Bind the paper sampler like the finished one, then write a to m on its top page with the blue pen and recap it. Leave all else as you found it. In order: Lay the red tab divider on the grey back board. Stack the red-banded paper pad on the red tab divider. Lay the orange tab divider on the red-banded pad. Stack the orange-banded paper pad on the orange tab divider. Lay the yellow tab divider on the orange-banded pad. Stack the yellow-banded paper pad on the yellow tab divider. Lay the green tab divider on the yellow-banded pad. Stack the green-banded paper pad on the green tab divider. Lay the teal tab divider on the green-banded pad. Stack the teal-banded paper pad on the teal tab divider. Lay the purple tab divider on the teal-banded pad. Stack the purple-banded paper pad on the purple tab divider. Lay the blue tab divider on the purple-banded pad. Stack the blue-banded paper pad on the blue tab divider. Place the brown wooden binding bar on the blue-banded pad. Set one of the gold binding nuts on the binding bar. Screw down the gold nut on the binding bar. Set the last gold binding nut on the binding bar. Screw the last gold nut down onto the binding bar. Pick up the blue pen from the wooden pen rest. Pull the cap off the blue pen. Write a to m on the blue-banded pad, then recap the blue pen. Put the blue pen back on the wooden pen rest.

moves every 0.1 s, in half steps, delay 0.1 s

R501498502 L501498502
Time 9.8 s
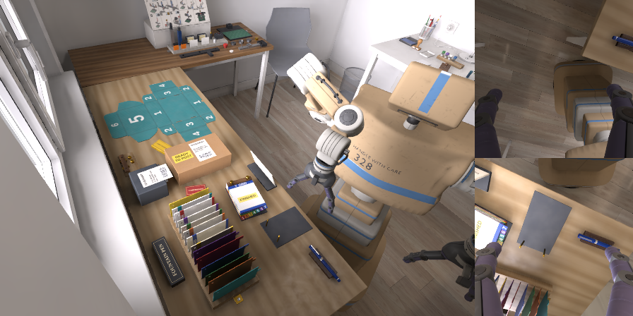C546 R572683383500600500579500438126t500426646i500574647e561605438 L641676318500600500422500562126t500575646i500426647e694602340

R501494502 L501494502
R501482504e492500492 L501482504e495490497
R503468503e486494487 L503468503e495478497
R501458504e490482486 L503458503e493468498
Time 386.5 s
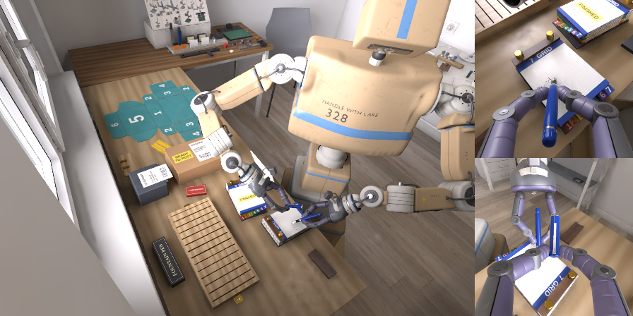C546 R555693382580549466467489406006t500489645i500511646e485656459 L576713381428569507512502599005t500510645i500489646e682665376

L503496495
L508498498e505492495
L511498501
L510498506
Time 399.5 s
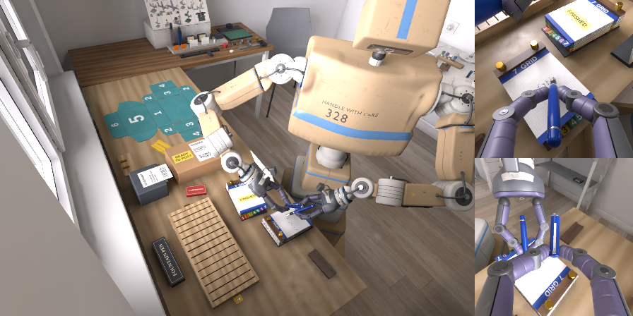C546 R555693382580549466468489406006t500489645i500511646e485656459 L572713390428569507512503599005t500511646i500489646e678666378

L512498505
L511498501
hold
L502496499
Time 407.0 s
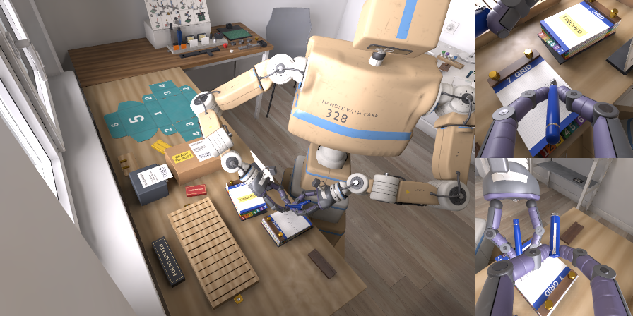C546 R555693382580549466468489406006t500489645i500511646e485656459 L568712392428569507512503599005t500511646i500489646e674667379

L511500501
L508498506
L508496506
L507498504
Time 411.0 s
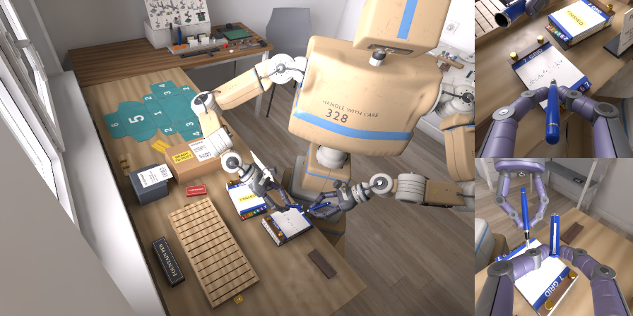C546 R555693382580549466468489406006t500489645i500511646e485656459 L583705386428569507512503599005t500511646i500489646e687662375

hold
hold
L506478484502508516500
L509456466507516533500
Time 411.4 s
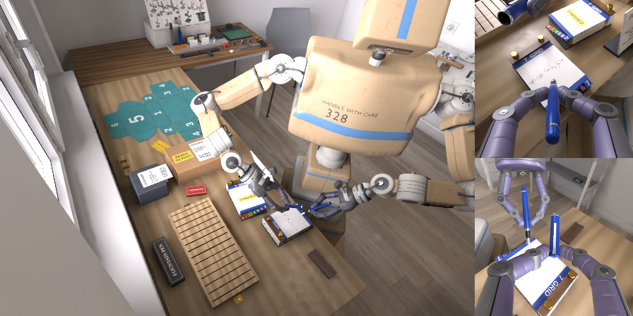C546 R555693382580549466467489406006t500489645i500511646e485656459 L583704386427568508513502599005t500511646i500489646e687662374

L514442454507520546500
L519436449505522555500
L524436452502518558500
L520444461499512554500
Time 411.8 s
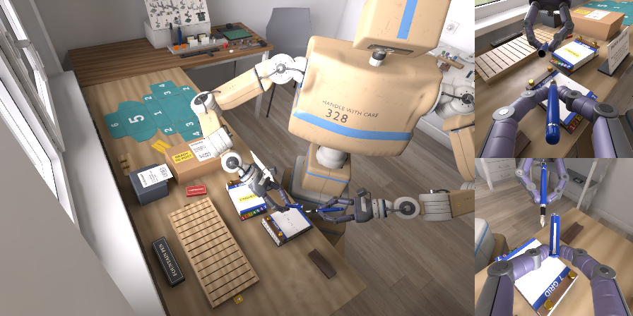C546 R555693382580549466468489406006t500489645i500511646e485656459 L586692376411539522527506596005t500511646i500489646e700662377

L505466480500506535500
L487490499500502515500
L485498506
L495500504501500502500
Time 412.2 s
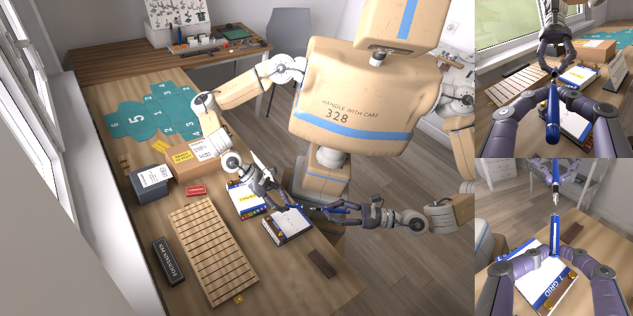C546 R555693382580549466467489406006t500489645i500511646e485656459 L585686373406520526529512595005t500511646i500489646e702665380

hold
hold
L499492502499504496500
L492488502499508490500
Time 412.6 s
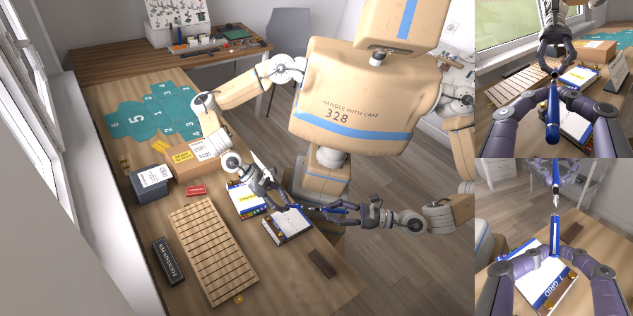C546 R555693382580549466468489406006t500489645i500511646e485656459 L585686373406519527529512595005t500511646i500489646e702665380

L488492503
L489498505
L486502508
L482504509
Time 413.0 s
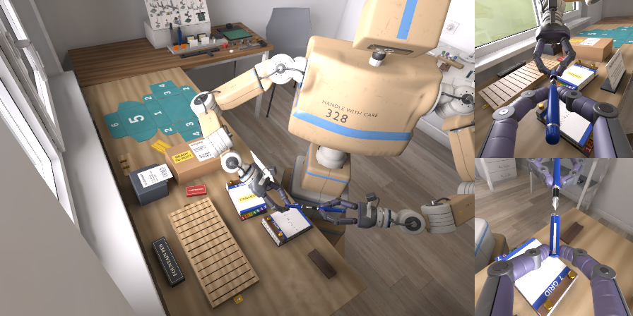C546 R555693382580549466468489406006t500489645i500511646e485656459 L582685373407523530533511594005t500511646i500489646e699663377

L479506508
L477506508
L476506511
L474504511
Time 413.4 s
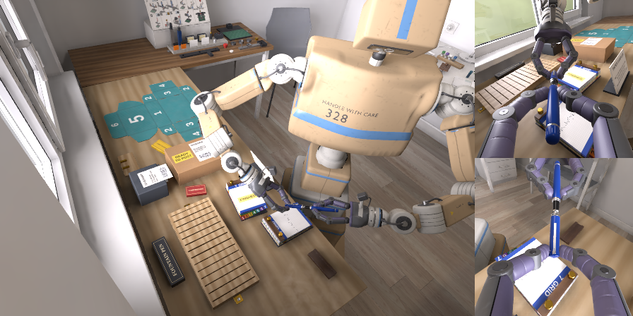C546 R555693382580549466467489406006t500489645i500511646e485656459 L576687376407523530533511594005t500511646i500489646e693665377

L472506510
L468508513e468498497
L472506512e472498495
L478504512e475502499
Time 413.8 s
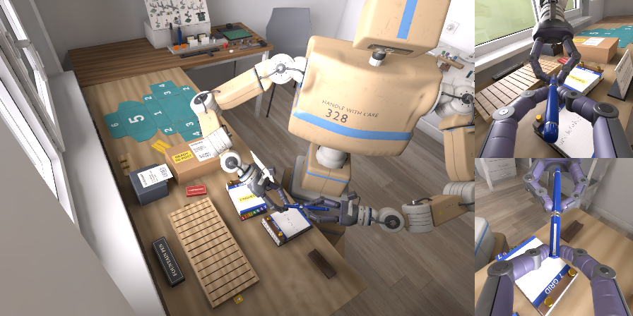C546 R554694382580550466467489406006t500489645i500511646e485656459 L571689377407523529533511594005t500510645i500489646e688665377

L480506512e475504501
L480504512500502500500e476502503
hold
L491500511
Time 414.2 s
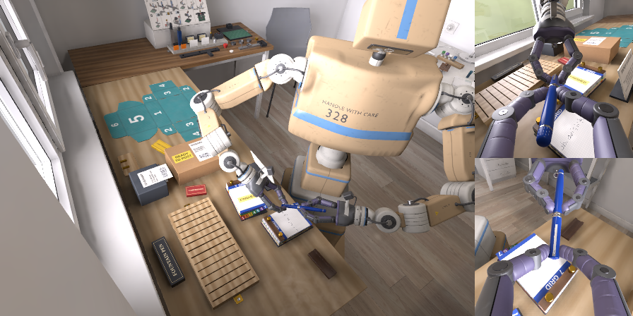C546 R553694382579550466467489406006t500489645i500511645e485655460 L569689377407523530533511594005t500509644i500488646e686665377

L504498507
L516494504
L511494503
hold
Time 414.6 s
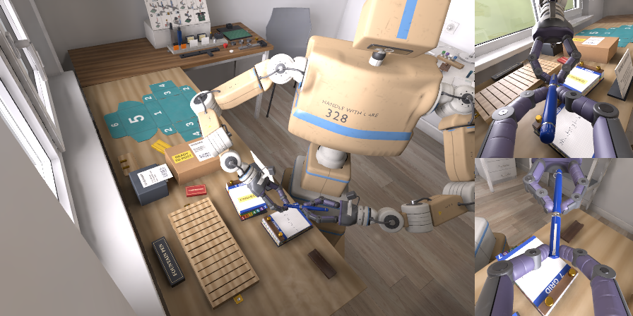C546 R555694382580550466467489406006t500488645i500511645e485656459 L571689377407524530533511594005t500510645i500488646e688665377

hold
Lt500479489i500532482
Lt500493497i500512496
Lt500501500i500499500
Lt500503500i500497500
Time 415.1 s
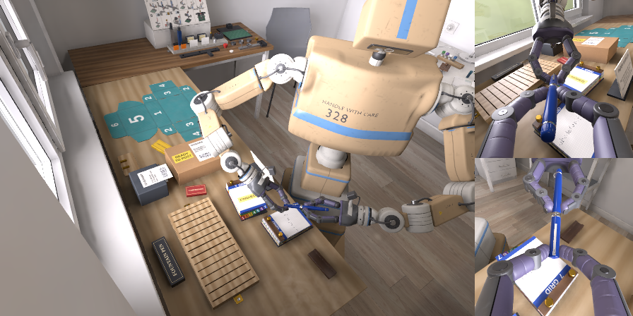C546 R555694382580550466467489406006t500489645i500511645e485656459 L571689377407524530533511594007t500511645i500488646e688665377

Lt500504500i500496500
Li500497500
hold
Lt500502500
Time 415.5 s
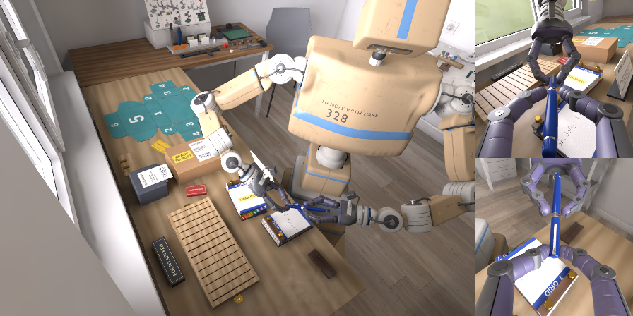C546 R555693382580549466468489406006t500489645i500511646e485656459 L571689377408524530533511594015t500515645i500483646e688665377

L502496501t500507500i500495500
L502486501t500508501i500494500
L505474503
L513458503
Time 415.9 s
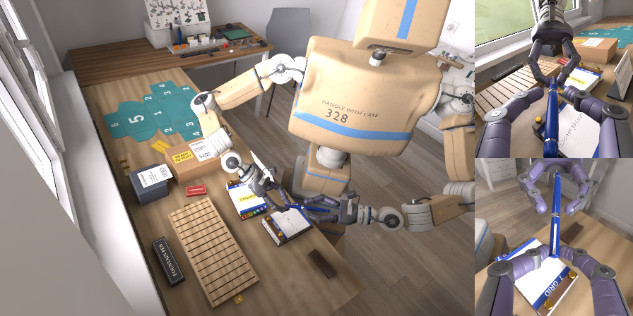C546 R555693382580549466468489406006t500489645i500511646e485656459 L571687377408524530533511594026t500521646i500479647e688665377

R506500498501502502500 L523444500
R519514486505510505500 L543438492
R536530471512520507500 L564438484
R553544458517532510500 L577438479
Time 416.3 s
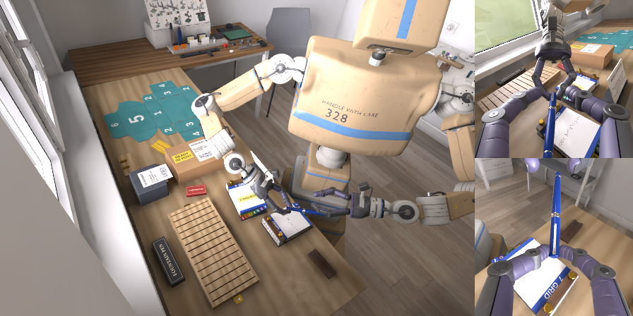C546 R558696379577552464463491408006t500489645i500511646e486657458 L577676376408524530533511594029t500523646i500477647e693662375

R563552451520540513500 L577440479
R570556452521546517500 L562452483
R570556453521552517500 L541466491e534472497
R568550460519554517500 L520482497e518482497
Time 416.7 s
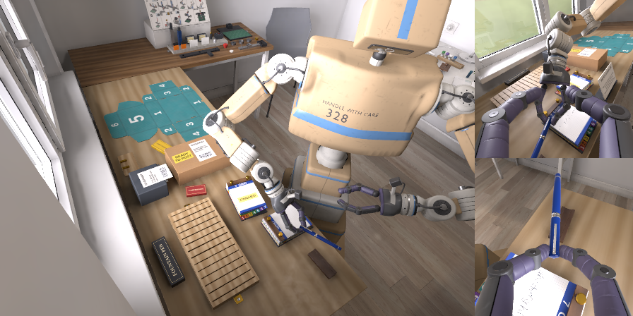C546 R571709368559565452437500422006t500489645i500511646e497667448 L592665372407524530533511594029t500523646i500477647e706655375

R560542471517550516500e583534440 L506492500e502496499
R537534483511534511500e556520464
R513528496504516507500
R503516503
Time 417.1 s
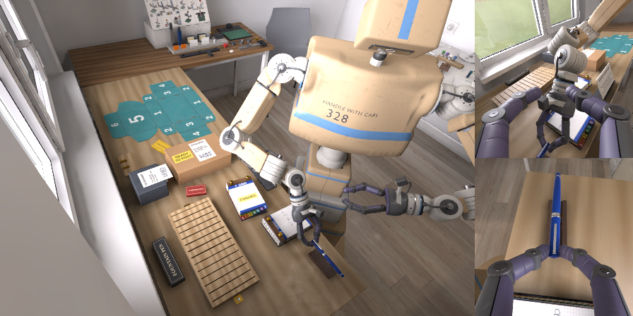C546 R581718362537575446417500444006t500489645i500511646e512675437 L593664371408523530533511594029t500523646i500477647e709653374

hold
hold
hold
hold
hold
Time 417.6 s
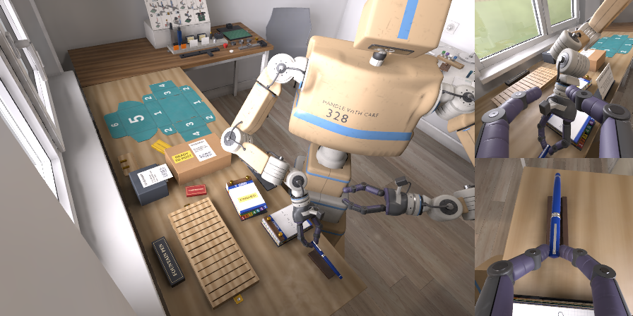C546 R581720363536576445417499445006t500489645i500511646e513676438 L593664371408523530533511594029t500523646i500477647e709653374

L499498502
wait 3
R496510499499498498500
R491522498499494498500
R494524500
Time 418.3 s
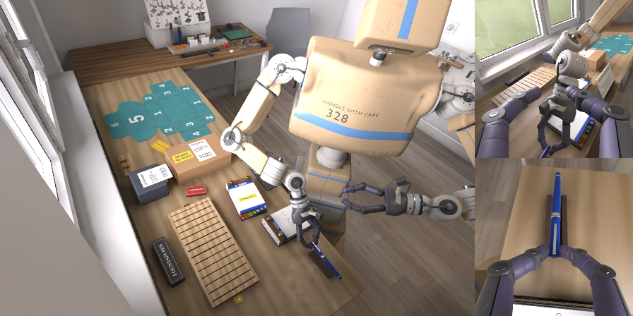C546 R580722362537576446417500444006t500489645i500511646e513676439 L593664371408523530533511594029t500523646i500477647e709653374

R499520502
R501514502
R501508502
hold
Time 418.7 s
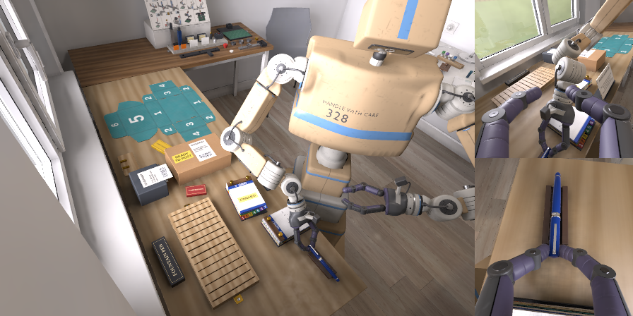C546 R580726362538575446418500443006t500489645i500511646e513677440 L593664371408523530533511594029t500523646i500477647e709653374

Rt500521489i500469482
Rt500507497i500488495
Rt500499500i500501500
Rt500497500i500503500
Rt500496500i500504500
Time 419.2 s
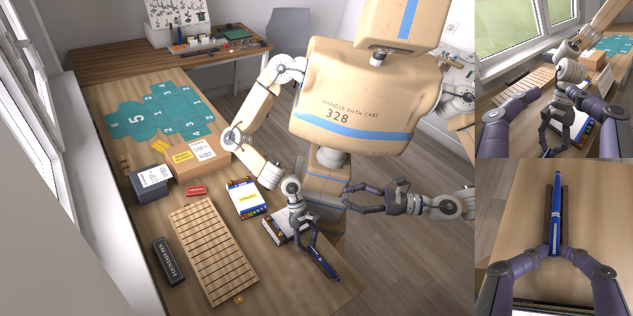C546 R580726362538575446418500443010t500487645i500513646e513677441 L593664371408523530533511594029t500523646i500477647e709653374

Rt500493500i500506500
hold
hold
R499496502
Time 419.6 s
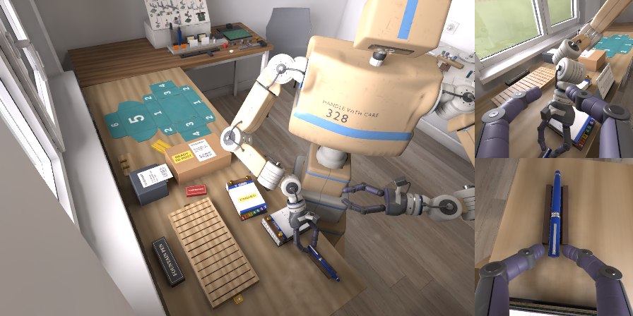C546 R580726362538575446418500443023t500480645i500519646e513677441 L593664371408523530533511594029t500523646i500477647e709653374

R494488508
R490476515500498500500
R482454526500492500500
R478432533500486500500
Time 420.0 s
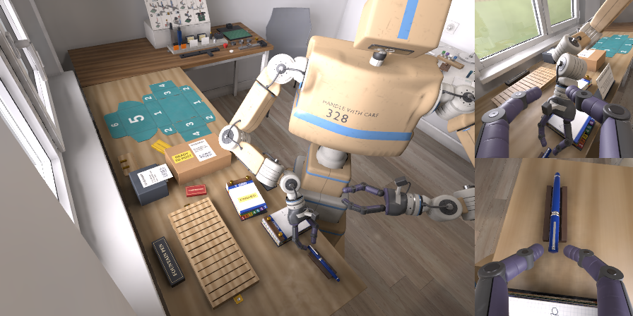C546 R578723365538575447419500442024t500479645i500520646e511677441 L593664371408523530533511594029t500523646i500477647e709653374

R474414534500476500500e452448478
R474404532502470499500e448434469
R478420527502472499500
R485440521502478499500
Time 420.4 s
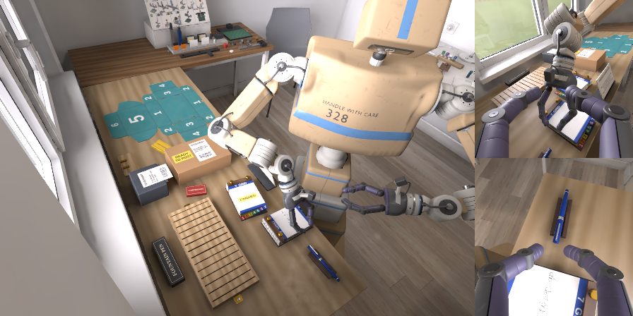C546 R573705371547575453430500428024t500479645i500520646e502667438 L593664371408523530533511594029t500523646i500477647e709653374

R493468512
hold
R501496502
hold
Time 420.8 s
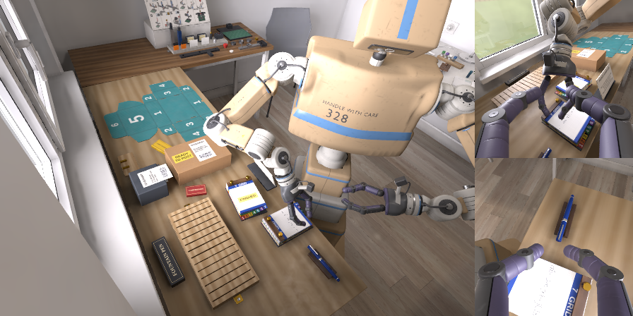C546 R572699373551575458435500424024t500479645i500520646e498662437 L593664371408523530533511594029t500523646i500477647e709653374

hold
hold
hold
hold
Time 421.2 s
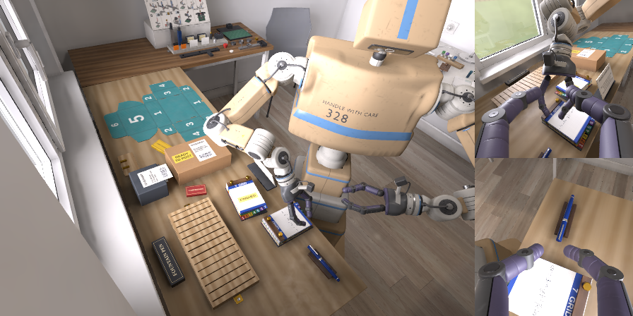C546 R572699374551575458435500424024t500479645i500520646e498661436 L593664371408523530533511594029t500523646i500477647e709653374

hold
hold
hold
hold
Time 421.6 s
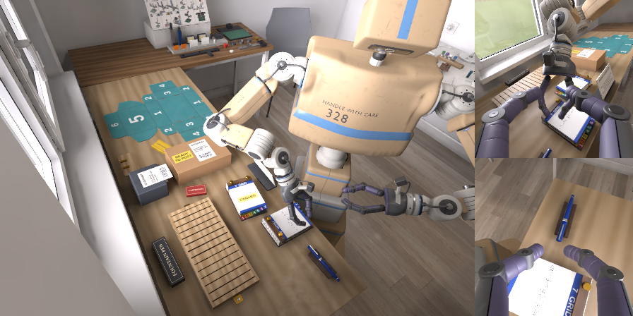C546 R572699373551575458435500424024t500479645i500520646e498661436 L593664371408523530533511594029t500523646i500477647e709653374

done
